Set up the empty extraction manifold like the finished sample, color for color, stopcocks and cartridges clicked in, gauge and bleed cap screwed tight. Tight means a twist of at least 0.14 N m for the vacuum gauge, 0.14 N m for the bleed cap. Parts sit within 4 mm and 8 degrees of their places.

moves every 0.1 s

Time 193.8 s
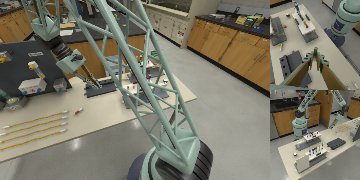C545 R433619382549587495474510404013e463469328

R552476510496492471500
R554477510496492471500
R555479510495492471500
R555481510495492472500
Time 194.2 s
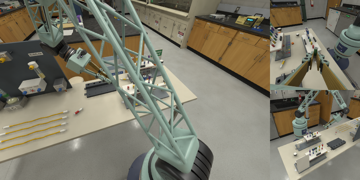C545 R457609386577563497489509401013e459474333

R556484511496492472500
R557486510496492472500
R558489510496492473500
R558493511496493475500
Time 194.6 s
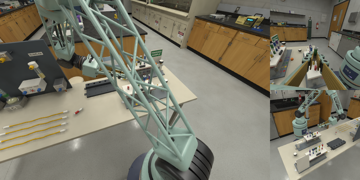C545 R482603391595532503502505400013e455480340

R557502510496494480500
R553510509497495486500
R537519506499497492500
R519525504499498497500
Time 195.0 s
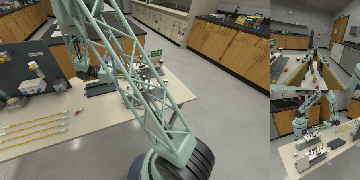C545 R502609394599514508508500400013e454489351

R506523502499499499500
R502517500
R500509500
hold
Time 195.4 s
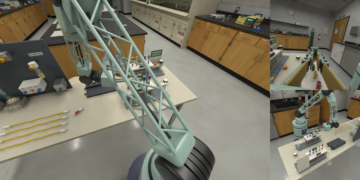C545 R503615394599513508508500400013e451495356

hold
hold
hold
R500502500500500499500
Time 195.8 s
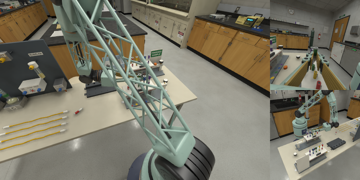C545 R503615395599514508508500400013e451494355

R499504500501500497500
R499505500501500496500
R499506500
R500506500500500499500
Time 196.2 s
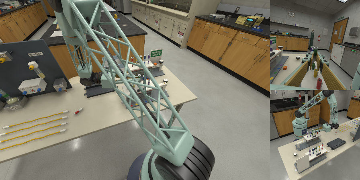C545 R502617394599510508508500400013e448498358

R500506500500500499500
R500505500
R500505500
R500506500
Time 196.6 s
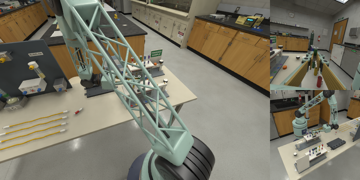C545 R502619394599509508508500400013e447501359

R500507500
R501507500
R501508500
R501508500
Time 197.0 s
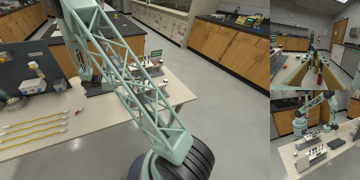C545 R502621394599508508508500400013e446503360

R500506500
R501506500
hold
R501505500
R501502500
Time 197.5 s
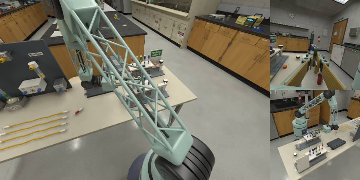C545 R502621394599508508508500400013e445503360

R501501500
hold
hold
R500500500
